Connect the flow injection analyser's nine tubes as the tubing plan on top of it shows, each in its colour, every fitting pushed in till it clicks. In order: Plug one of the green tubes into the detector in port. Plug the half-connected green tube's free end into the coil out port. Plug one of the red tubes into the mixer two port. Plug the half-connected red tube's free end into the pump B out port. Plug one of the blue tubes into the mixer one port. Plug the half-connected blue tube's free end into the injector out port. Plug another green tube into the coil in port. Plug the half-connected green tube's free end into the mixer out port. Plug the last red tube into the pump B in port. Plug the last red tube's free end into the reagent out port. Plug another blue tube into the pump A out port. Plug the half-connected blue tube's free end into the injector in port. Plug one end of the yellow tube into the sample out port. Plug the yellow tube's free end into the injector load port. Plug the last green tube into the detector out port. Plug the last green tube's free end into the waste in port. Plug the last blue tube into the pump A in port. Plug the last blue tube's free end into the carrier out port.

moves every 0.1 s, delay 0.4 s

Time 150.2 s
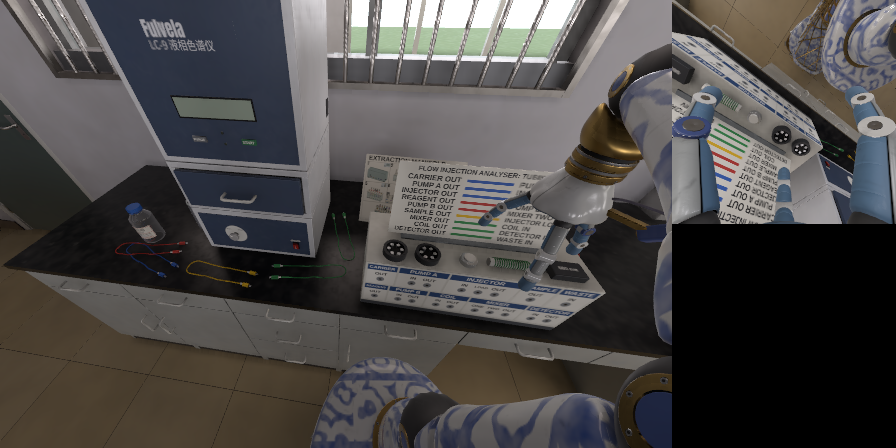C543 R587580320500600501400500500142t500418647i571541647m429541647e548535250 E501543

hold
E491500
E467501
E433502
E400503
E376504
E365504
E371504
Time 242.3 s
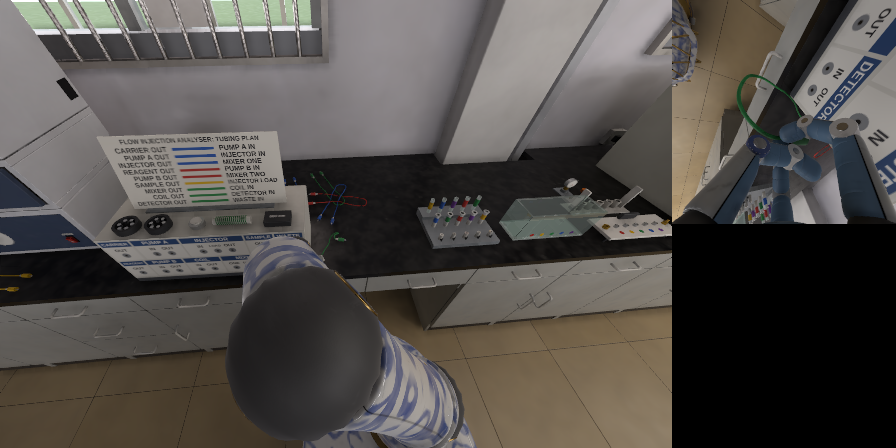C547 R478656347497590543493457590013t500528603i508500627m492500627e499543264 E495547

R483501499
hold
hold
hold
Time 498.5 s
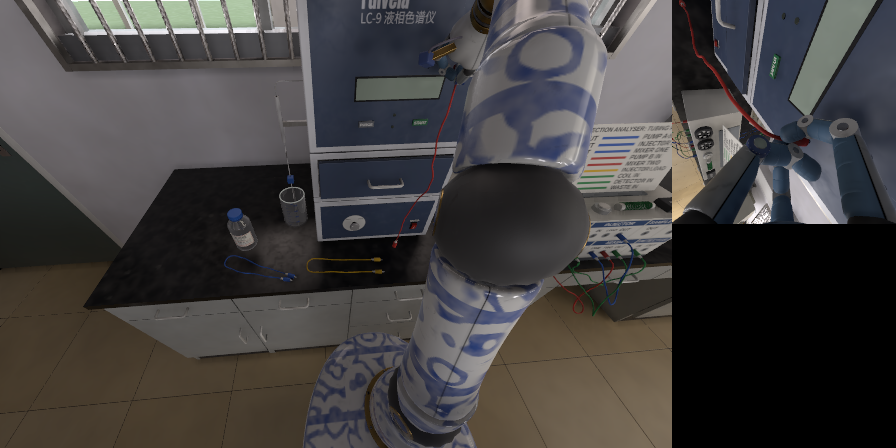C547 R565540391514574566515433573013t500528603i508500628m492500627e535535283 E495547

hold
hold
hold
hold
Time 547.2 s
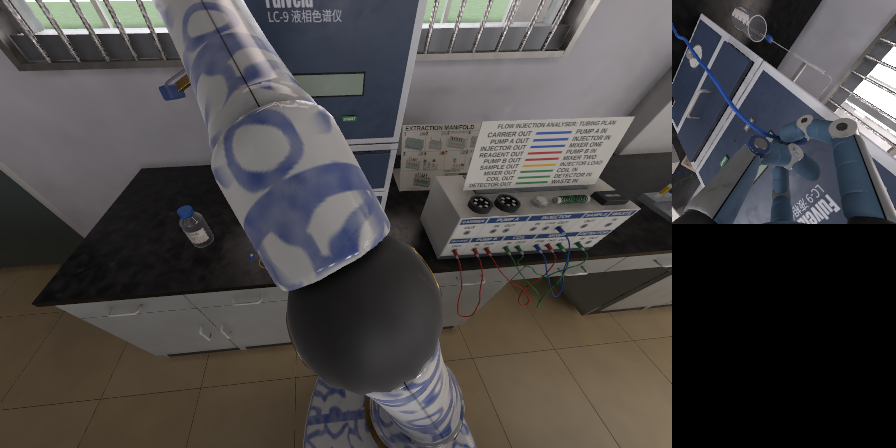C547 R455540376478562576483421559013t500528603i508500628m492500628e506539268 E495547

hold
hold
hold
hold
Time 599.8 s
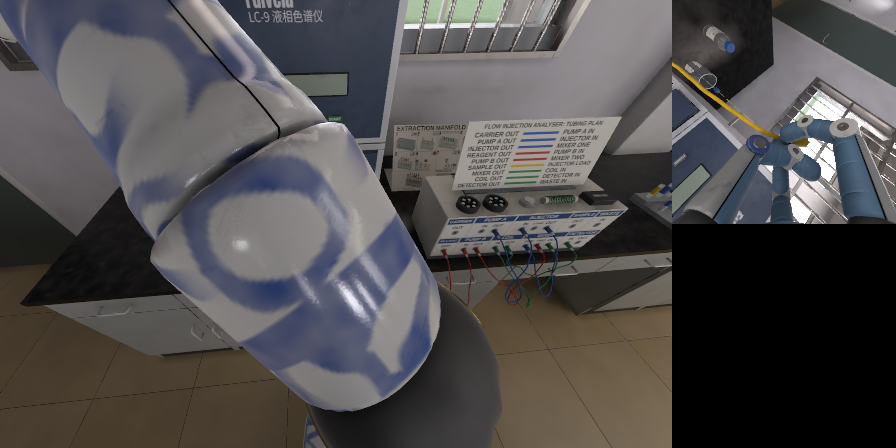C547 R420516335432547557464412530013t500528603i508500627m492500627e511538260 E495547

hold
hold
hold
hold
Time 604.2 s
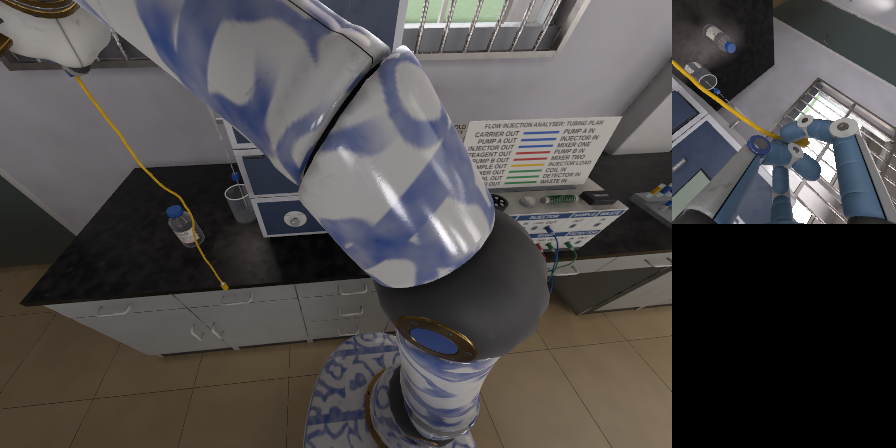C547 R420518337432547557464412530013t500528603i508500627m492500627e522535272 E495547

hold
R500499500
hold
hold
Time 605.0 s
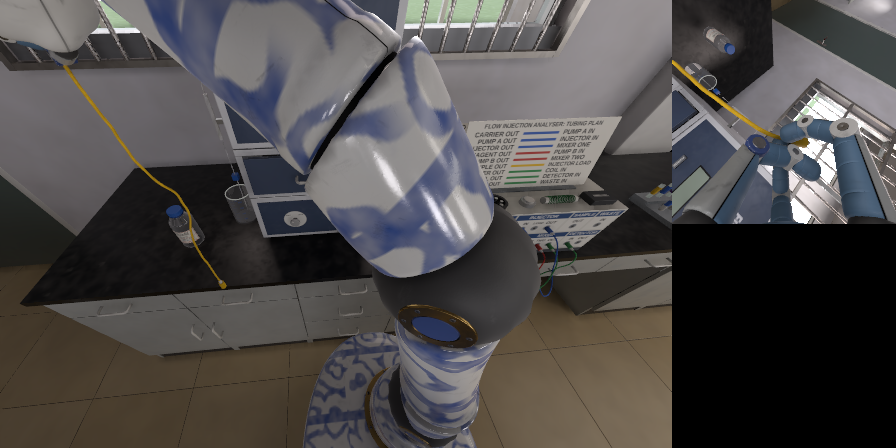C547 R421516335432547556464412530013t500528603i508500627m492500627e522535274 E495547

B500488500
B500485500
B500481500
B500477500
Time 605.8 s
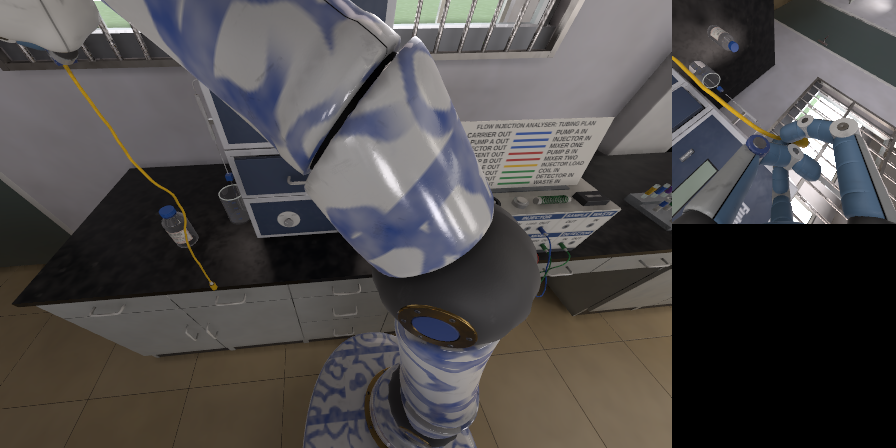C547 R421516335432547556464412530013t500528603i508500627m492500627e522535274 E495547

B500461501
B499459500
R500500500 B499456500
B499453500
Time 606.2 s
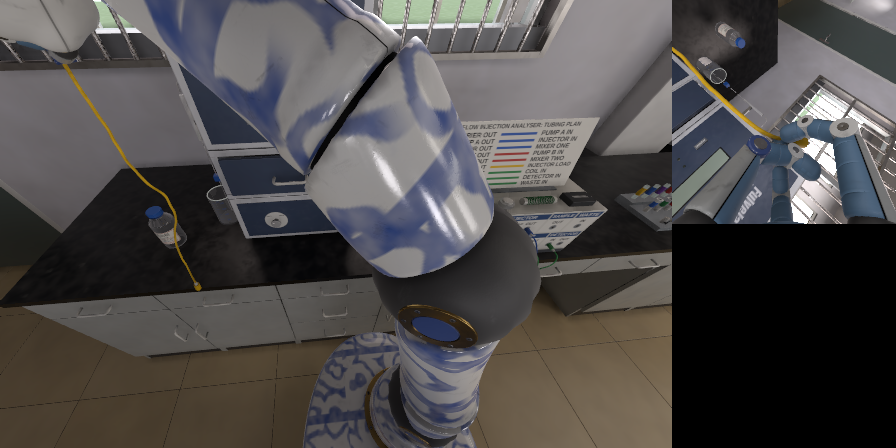C547 R420516335432547556464412530013t500528603i508500627m492500627e522535274 E495547

B500450500
B500449500
B499446501
B499444501
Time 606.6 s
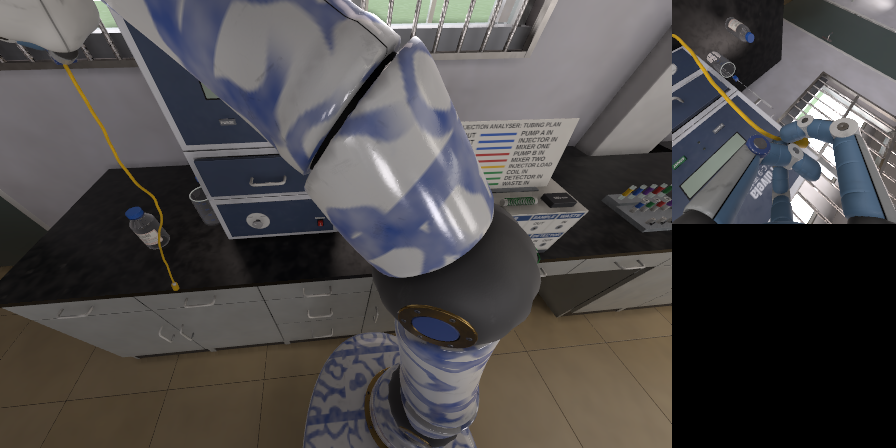C547 R420516335432547556464412530013t500528603i508500627m492500627e522535274 E495547

B499443500
B500441500
B500438500
B499437500
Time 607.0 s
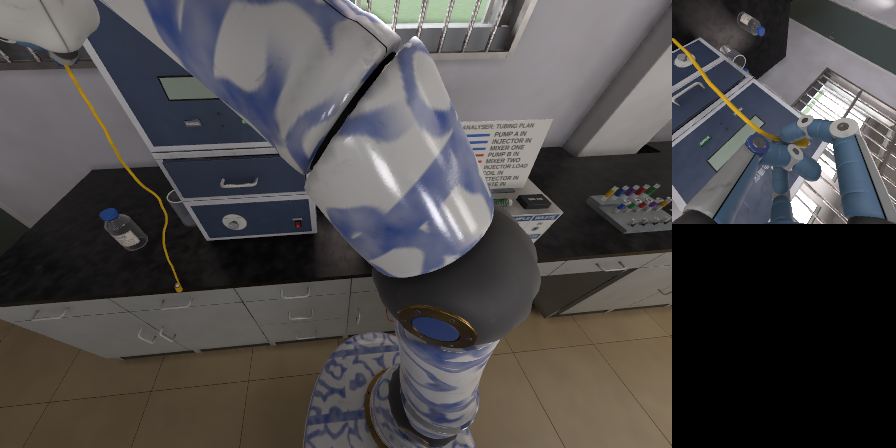C547 R420516335432547556464412530013t500528603i508500627m492500627e525535273 E495547

B499436500
B499436501
B499435501
B499434500
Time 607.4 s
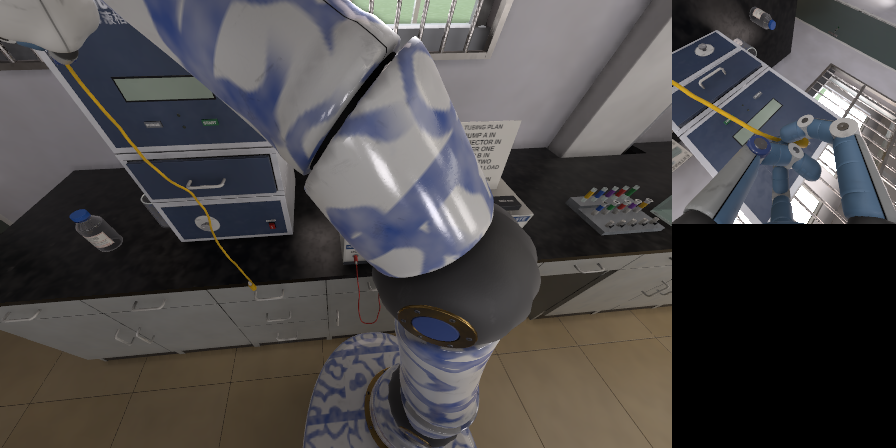C547 R420516335432547556464412530013t500528603i508500627m492500627e525535274 E495547

B500434500
B500434500
B499434501
B499433501
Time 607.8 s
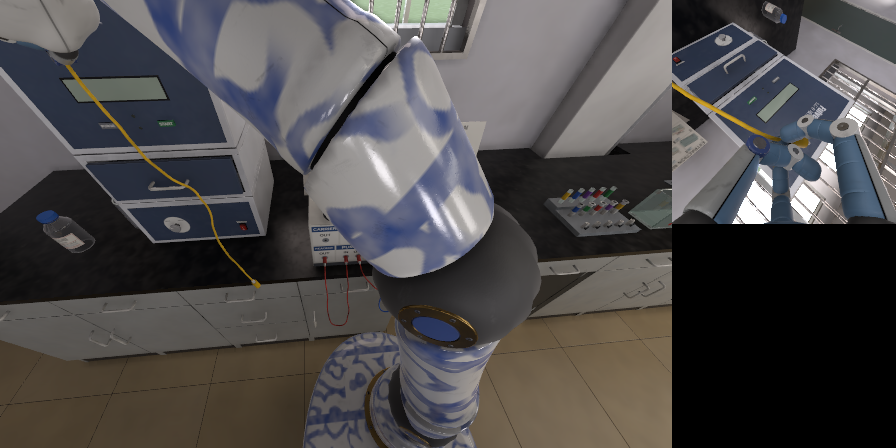C547 R420516335432547556464412530013t500528603i508500627m492500627e522535273 E495547

B499433500
B499435500
B499437500
B500437500
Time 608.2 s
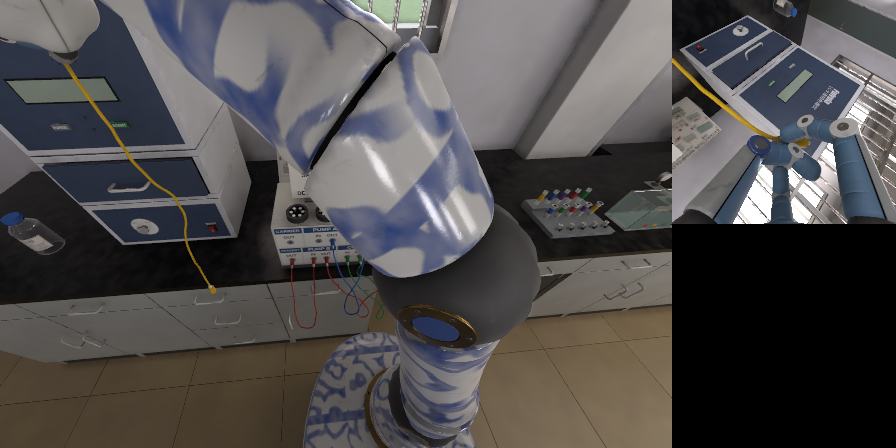C547 R420516335432547556464412530013t500528603i508500627m492500627e522535273 E495547

B500438500
B499440501
B499441501
B499442500
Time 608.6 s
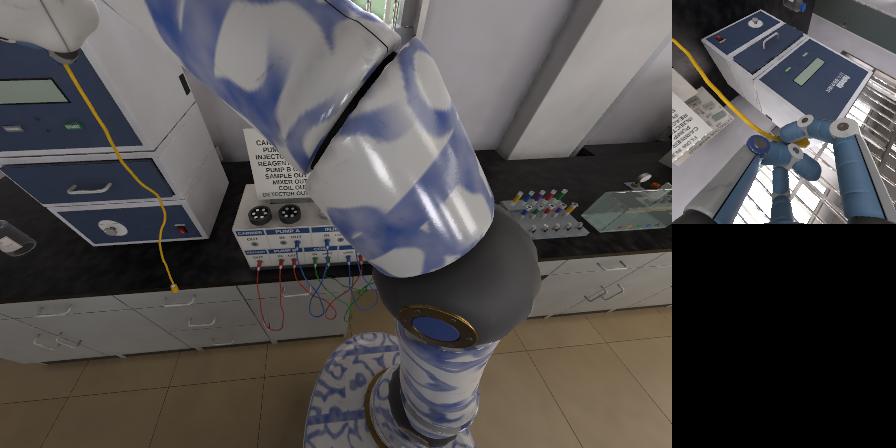C547 R420516335432547556464412530013t500528603i508500627m492500627e522535274 E495547

B500444500
B500446500
B499448501
B499452500
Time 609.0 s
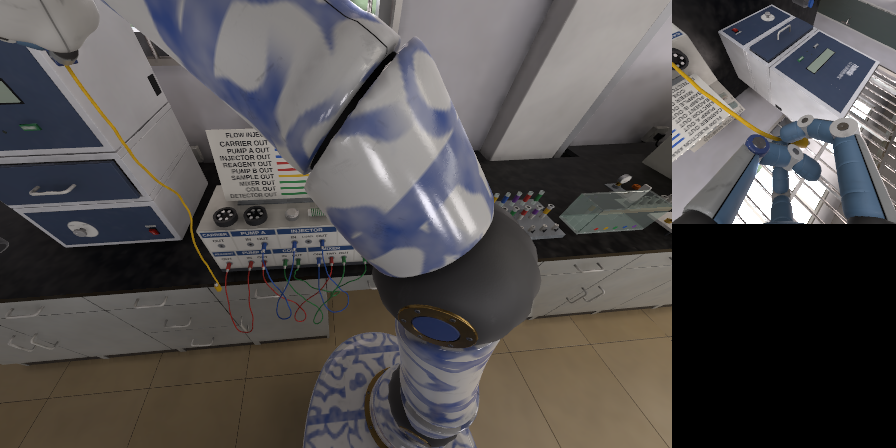C547 R420516335432547556464412530013t500528603i508500627m492500627e522535274 E495547

B500454500
B500456500
B499459500
B499462500
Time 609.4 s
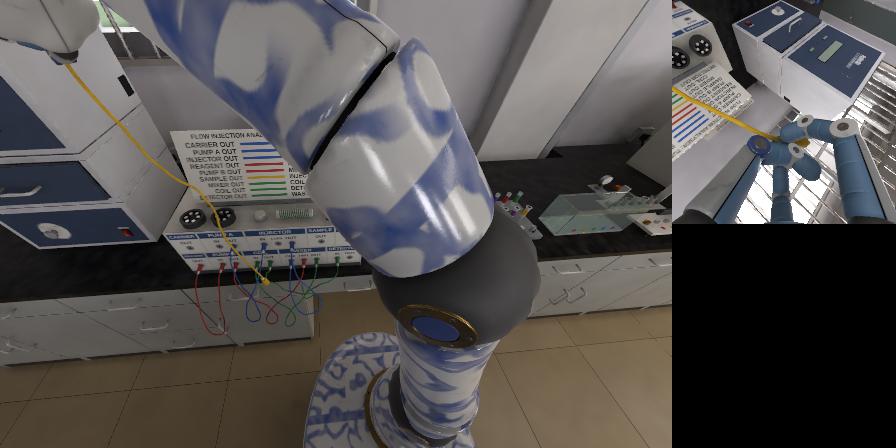C547 R420516335432547556464412530013t500528603i508500627m492500627e522535273 E495547

B500466501
B500467501
B500471500
B500475500
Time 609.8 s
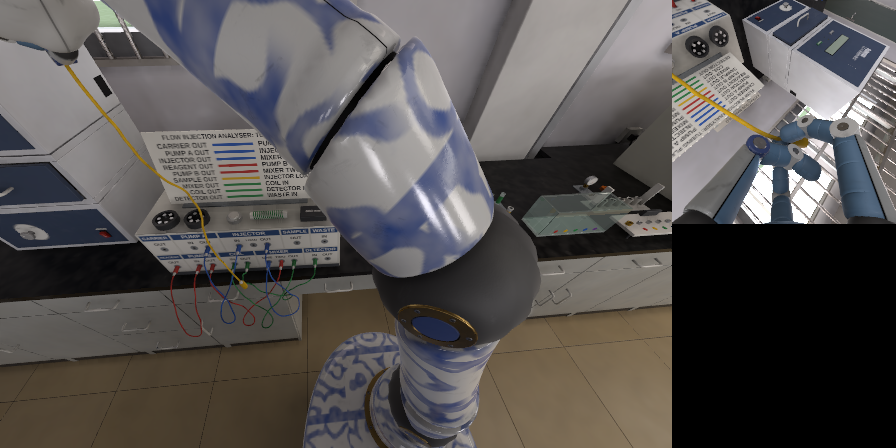C547 R420516335432547556464412530013t500528603i508500627m492500627e522535273 E495547

B500478500
B499481500
B499485500
B500489500
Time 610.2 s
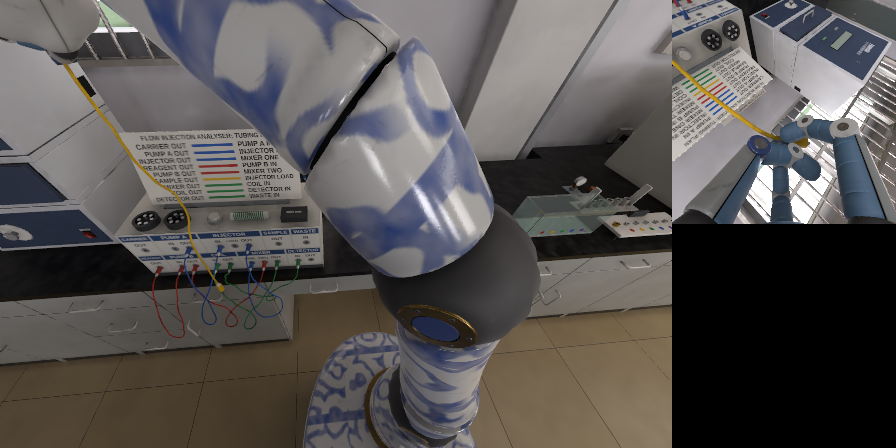C547 R420516335432547556464412530013t500528603i508500627m492500627e523535273 E495547

B500492500
B500495500
hold
hold
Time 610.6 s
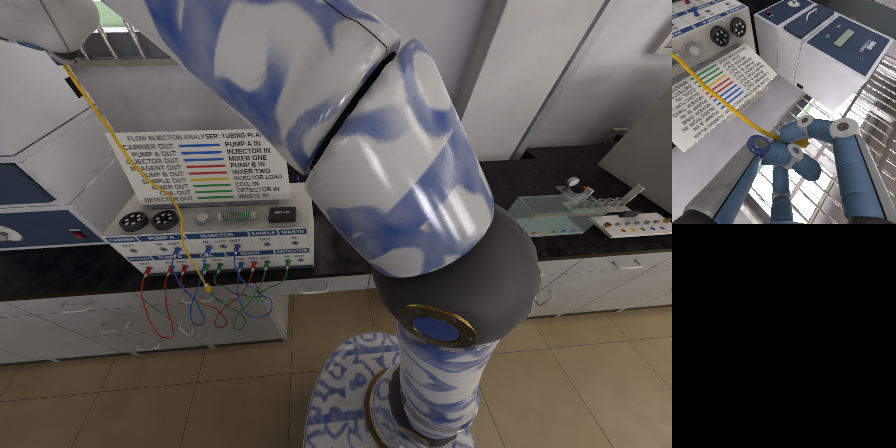C547 R420516335432547556464412530013t500528603i508500627m492500627e521535274 E495547

hold
hold
hold
hold
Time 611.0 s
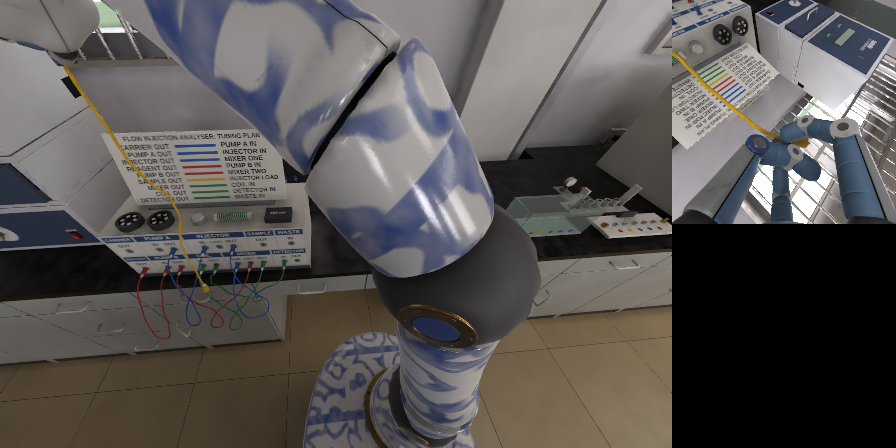C547 R420516335432547556464412530013t500528603i508500627m492500627e522535274 E495547

hold
hold
hold
hold
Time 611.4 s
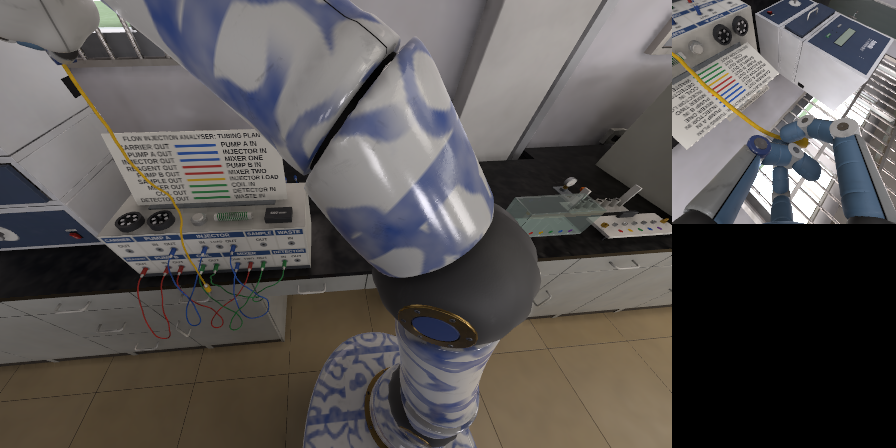C547 R420516335432547556464412530013t500528603i508500627m492500627e522535274 E495547

hold
hold
hold
hold
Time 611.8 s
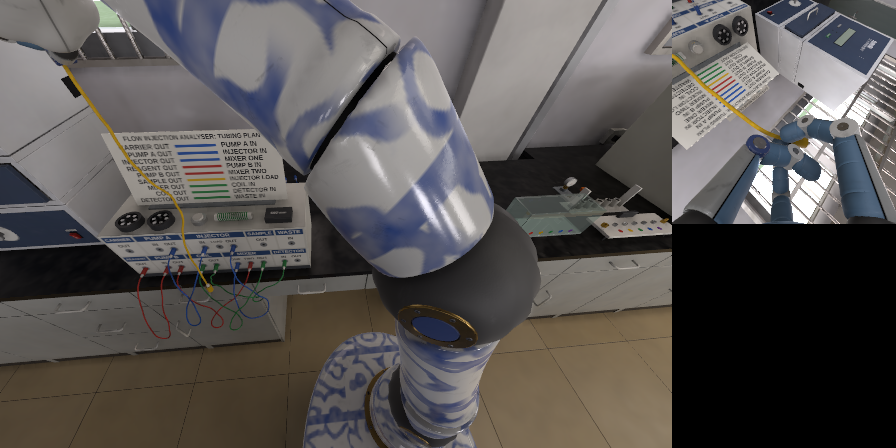C547 R420516335432547556464412530013t500528603i508500627m492500627e522535273 E495547

hold
hold
hold
hold
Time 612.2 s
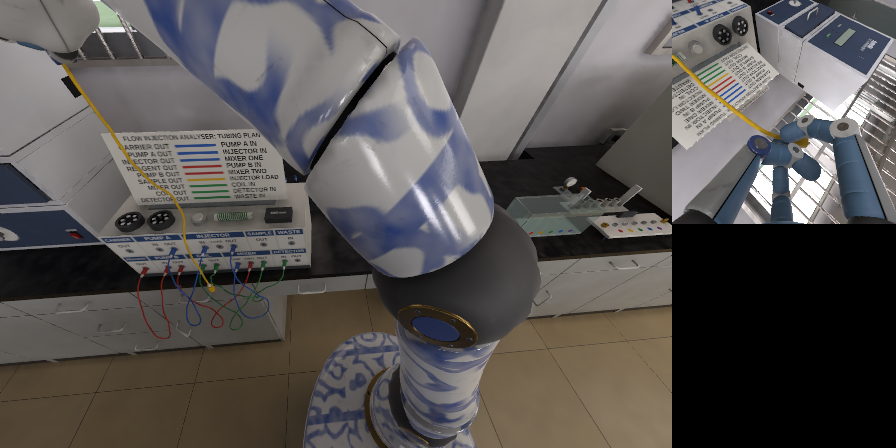C547 R420516335432547556464412530013t500528603i508500627m492500627e522535273 E495547

hold
hold
hold
hold
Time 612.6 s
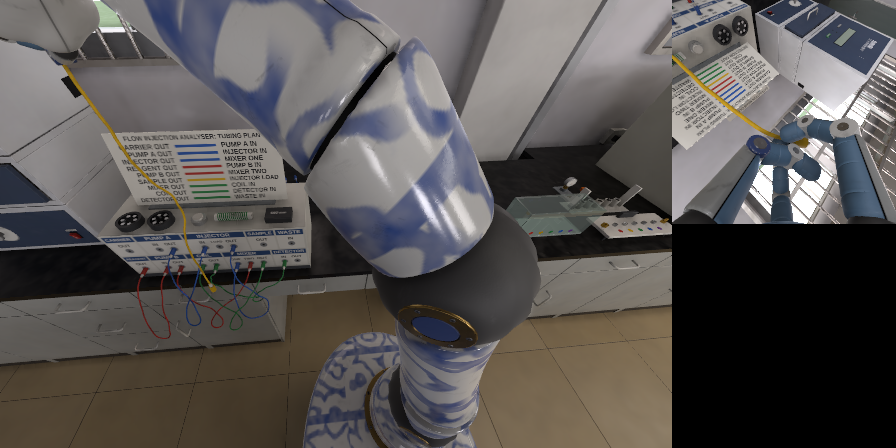C547 R420516335432547556464412530013t500528603i508500627m492500627e522535273 E495547

hold
hold
hold
hold
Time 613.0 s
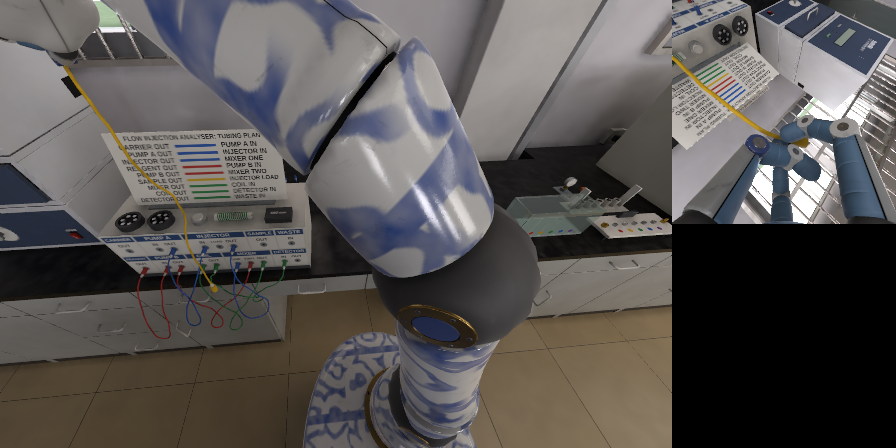C547 R420516335432547556464412530013t500528603i508500627m492500627e522535273 E495547

hold
hold
hold
hold
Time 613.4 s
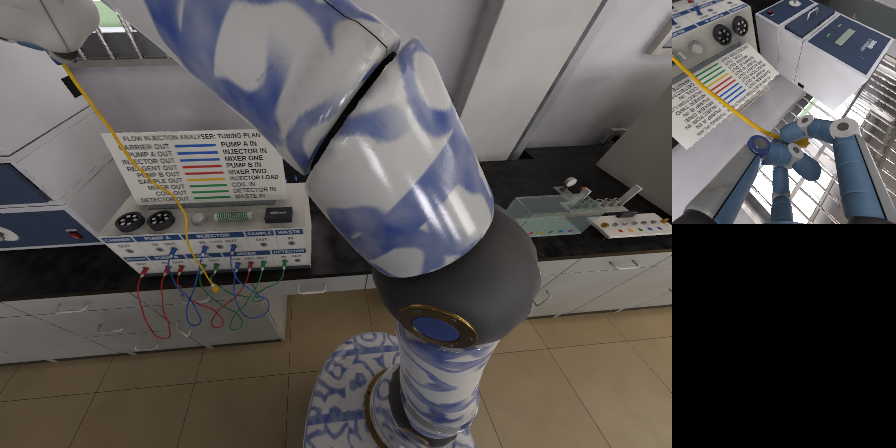C547 R420516335432547556464412530013t500528603i508500627m492500627e522535273 E495547

hold
hold
hold
hold
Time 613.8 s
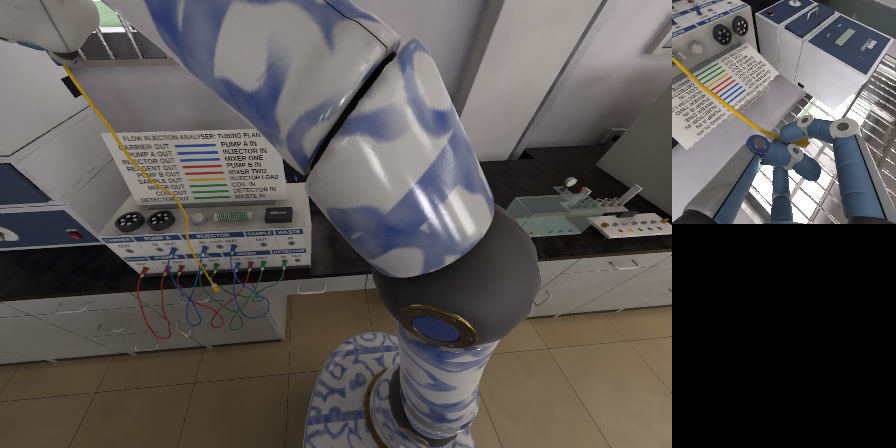C547 R420516335432547556464412530013t500528603i508500627m492500627e522535273 E495547

hold
hold
hold
hold
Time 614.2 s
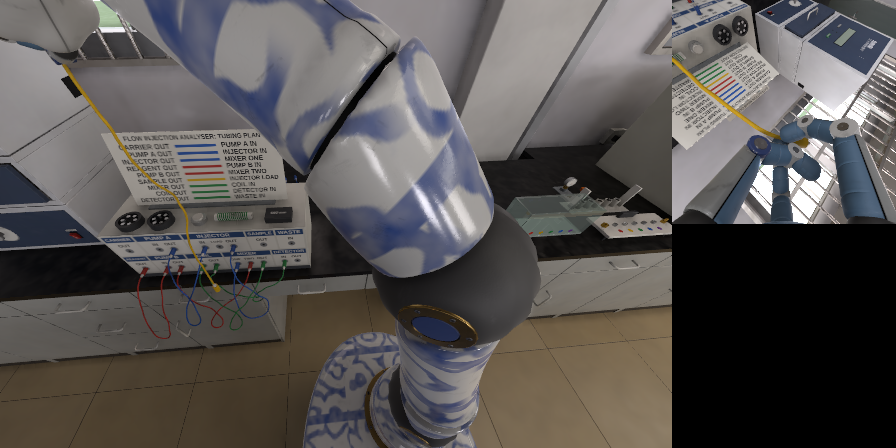C547 R420516335432547556464412530013t500528603i508500627m492500627e522535273 E495547

hold
hold
hold
hold
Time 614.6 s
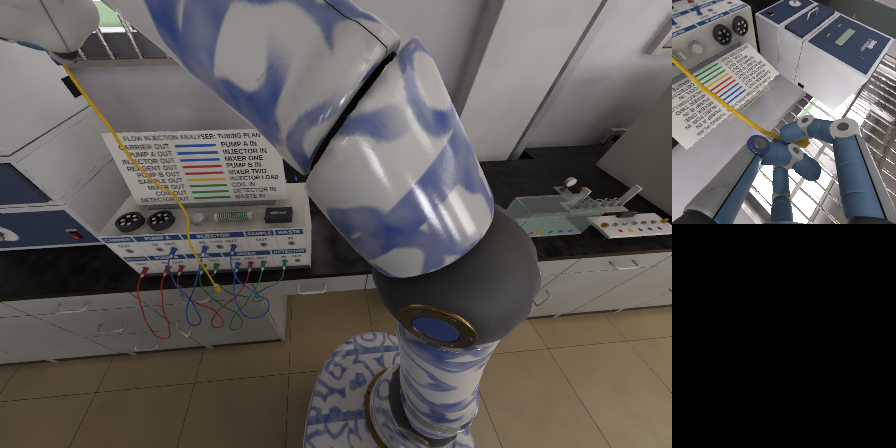C547 R420516335432547556464412530013t500528603i508500627m492500627e522535273 E495547

R512501505500502500500
R526501511500504500500
R540501516500506500500
R549503520500507500500
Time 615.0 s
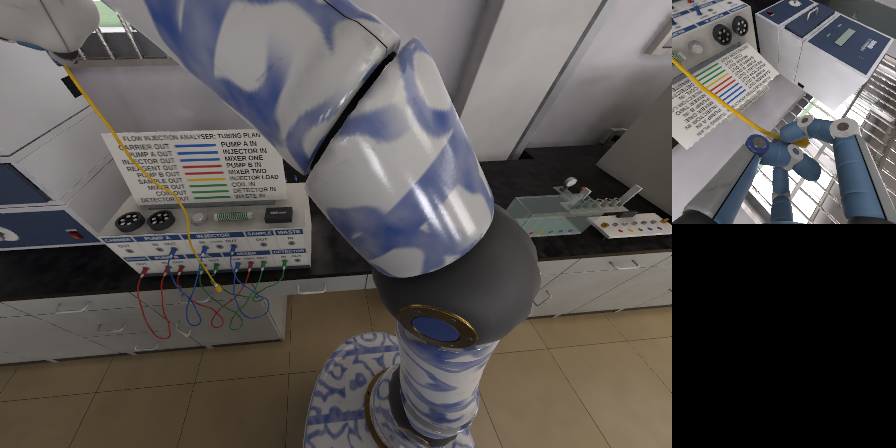C547 R420516335432547556464412530013t500528603i508500627m492500627e522535273 E495547

R555504523500509500500
R559503525500509499500
R559503525499509499500
R559503526499510499500
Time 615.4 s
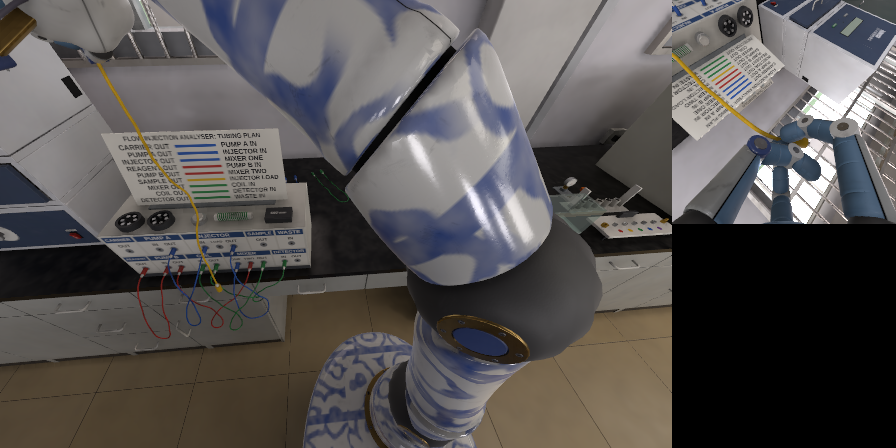C547 R428516339434547559465412531013t500528603i508500627m492500627e529534271 E495547

R558504526500510499500
R558505528500510499500
R553507531499511500500
R549510536499511499500
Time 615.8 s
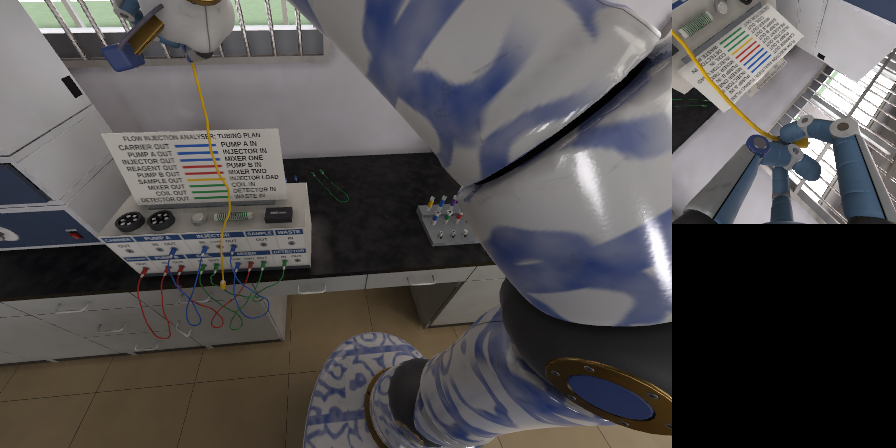C547 R451518349441546567469411535013t500528603i508500627m492500627e541533263 E495547

R547512541499511499500
R546513543499512499500
R545514543499512499500
R543514542498511499500
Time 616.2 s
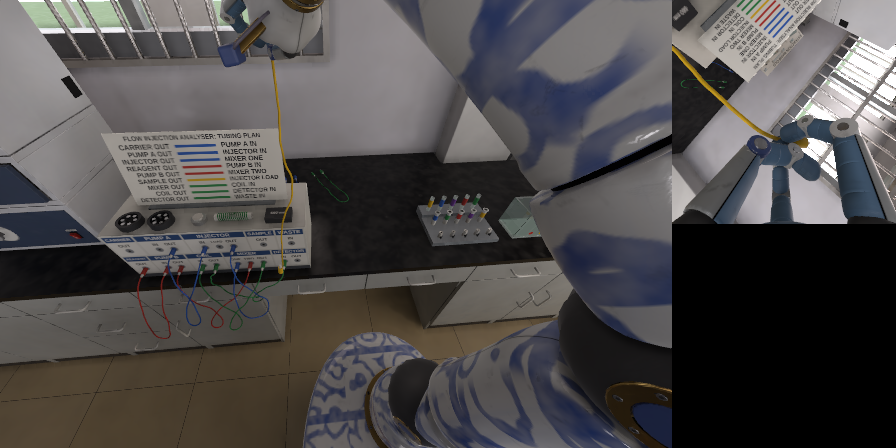C547 R479520363453547575476412540013t500528603i508500627m492500627e547534259 E495547

R537515539498510499500
R530516536498509499500
R523519533496507498500
R519520532495506498500
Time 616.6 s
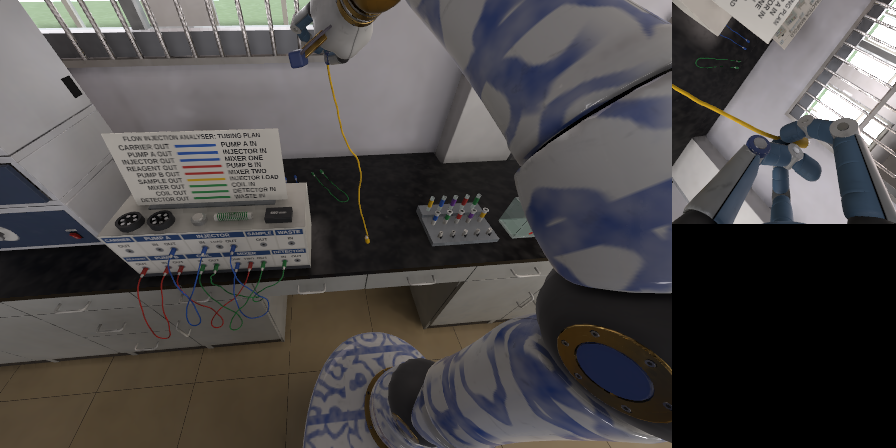C547 R499526381466549580481413545013t500528603i508500627m492500627e545533263 E495547

R517522532495505499500
R516523530495505499500
R514524526495504498500
R511524521495503498500e488506521
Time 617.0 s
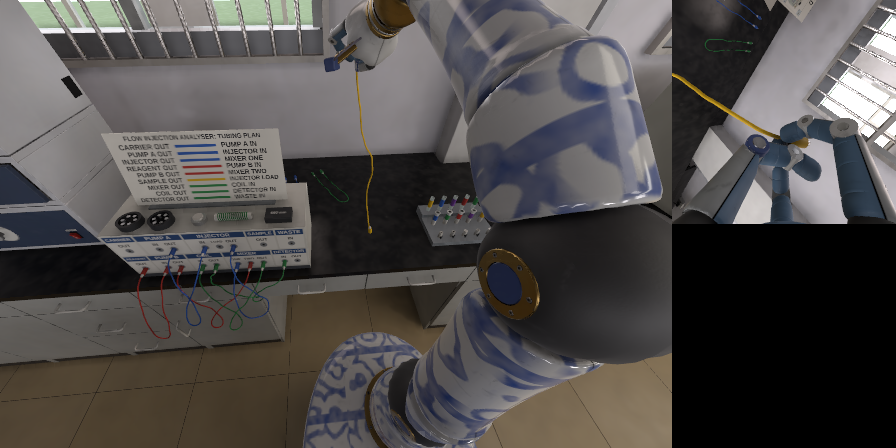C547 R512532395475552582486415550013t500528603i508500627m492500627e538534273 E495547

R508525513496502499500e491504513
R505526507497501499500
R503526501496501499500
R501525496496500499500
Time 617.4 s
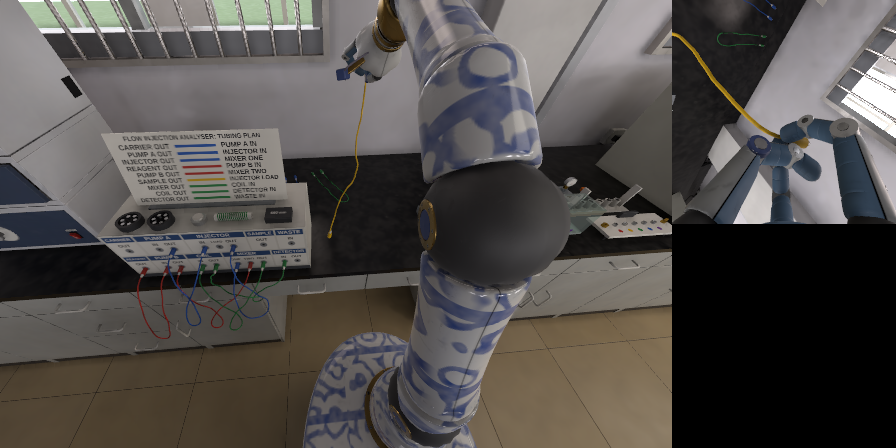C547 R519542408482559579488420558013t500528603i508500627m492500627e532536285 E495547

R498524488495500499500
R497524480493499499500
R495523472492499499500
R492522466491499498500
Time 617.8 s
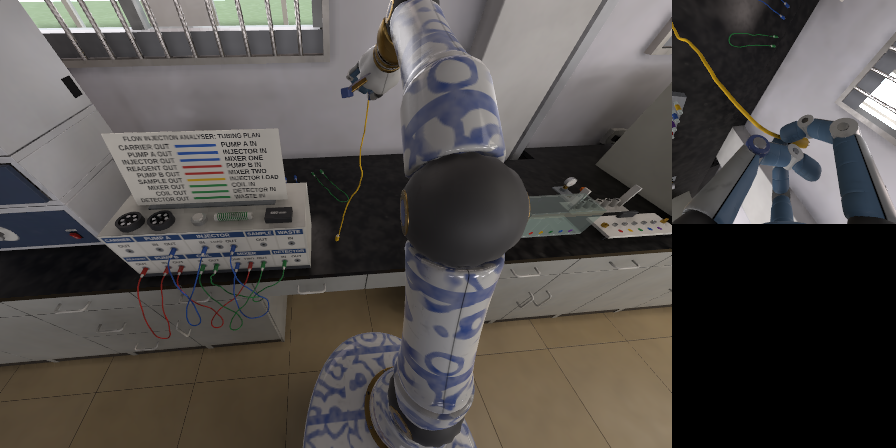C547 R522554413486565575488424564013t500528603i508500627m492500627e530537288 E495547

R491521462490499498500
R491522462490499498500
R491523464490499498500
R489524465490499498500
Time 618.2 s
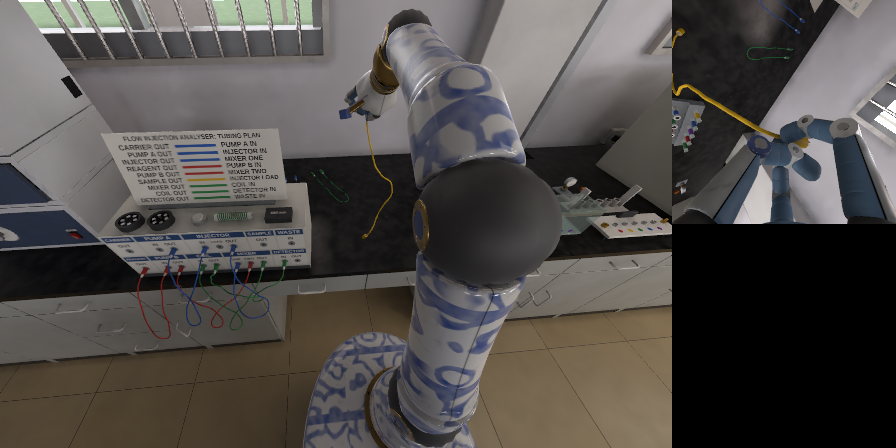C547 R521565405486571569486430570013t500528603i508500627m492500627e532535282 E495547

R487525466491499498500
R486527467492499498500
R486527467492500499500
R486527467492500499500
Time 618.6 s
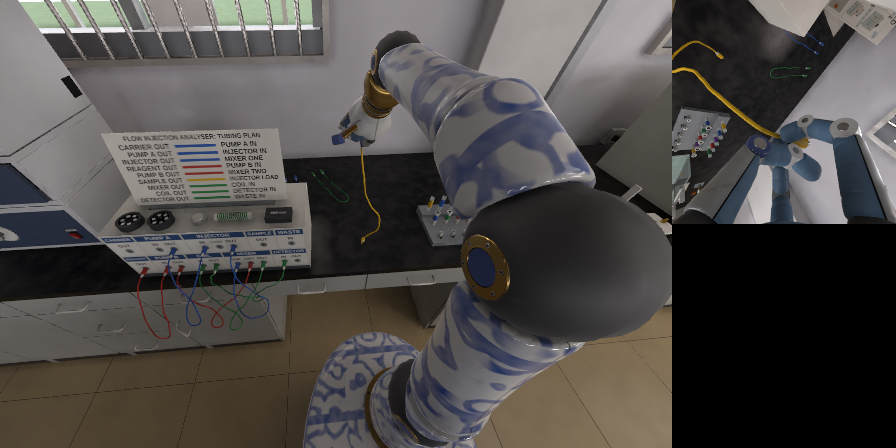C547 R517574391487579560483439577013t500528603i508500627m492500627e538534273 E495547

R486527468492500498500
R485527469493500498500
R483527471493500499500
R480527473494500499500
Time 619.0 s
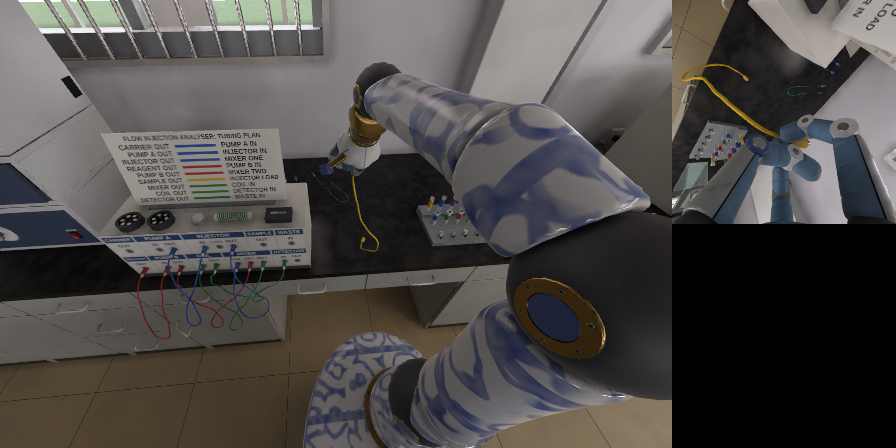C547 R512585376489586550481448583013t500528603i508500627m492500627e543533267 E495547

R476528477496501499500
R472527481498502500500
R469526484500502501500
R467526487501502501500
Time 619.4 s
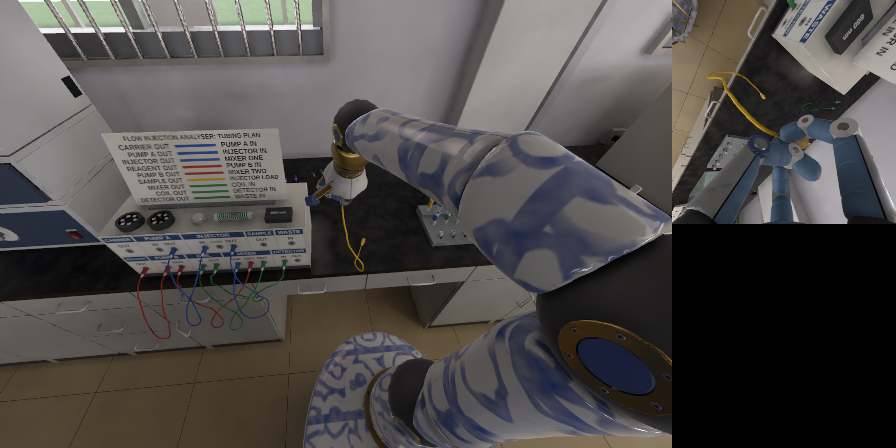C547 R505599361491591541480458589013t500528603i508500627m492500627e546534263 E495547

R466526488501503501500
R466527489501503501500
R466527492502503500500
R465527496503503500500
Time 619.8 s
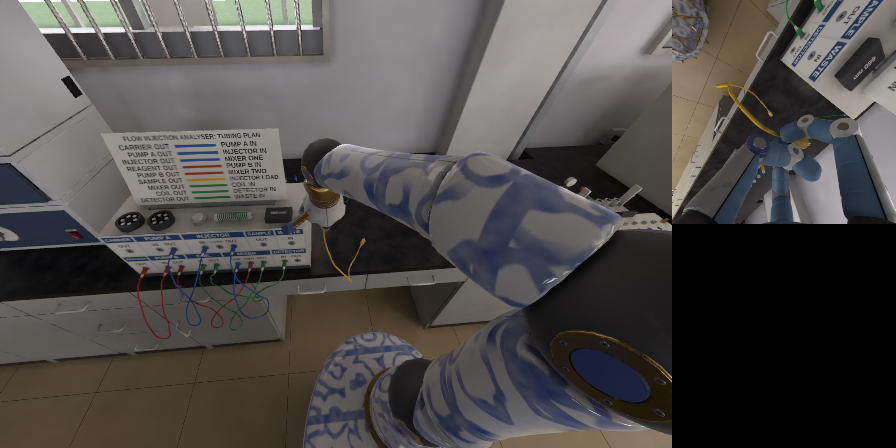C547 R493611352493592538482461590014t500528603i508500627m492500627e543533264 E495547

R464527500504503501500
R464528503504503502500
R465528505504503501500
R466527506504503501500
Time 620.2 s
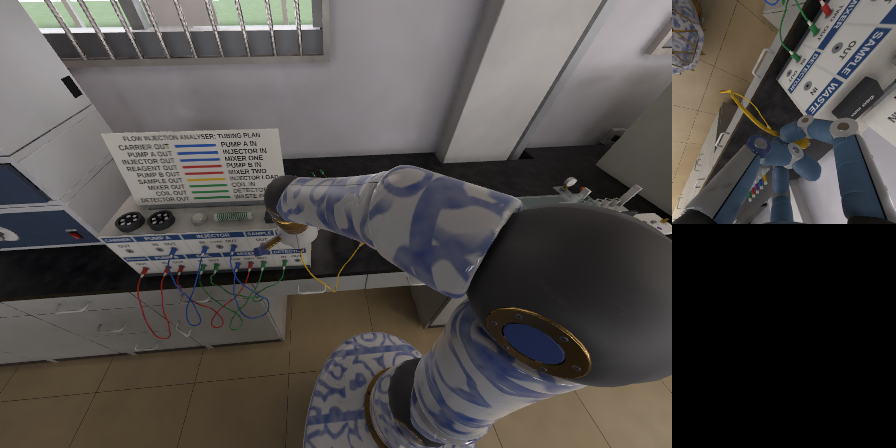C547 R480621348494591540486460590013t500528603i508500627m492500627e535533270 E495547

R469524505504503501500
R475519504504502501500
R485510503503501501500
hold
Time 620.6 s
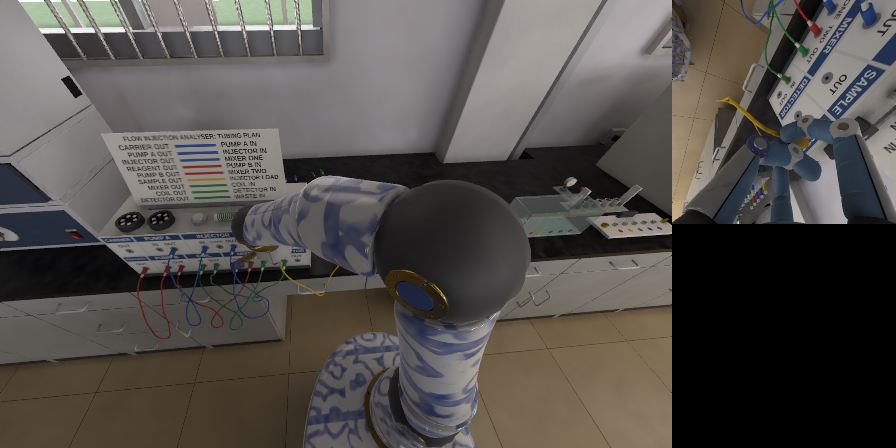C547 R463634349496589545491454589014t500528603i508500627m492500627e521536278 E495547

R501499501
hold
hold
hold
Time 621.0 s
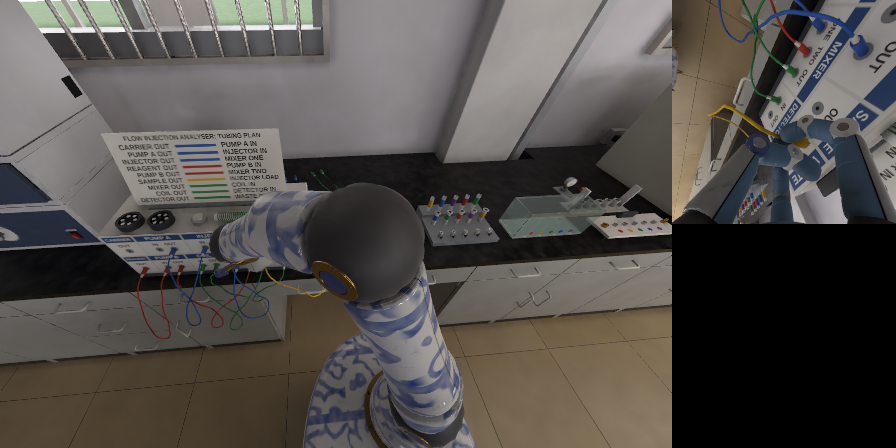C547 R453642351497587550495450587013t500528603i508500627m492500627e509541283 E495547

R493502504499500500500
R486504508498499500500e487507506
R484509510498499500500
R486512508498499500500
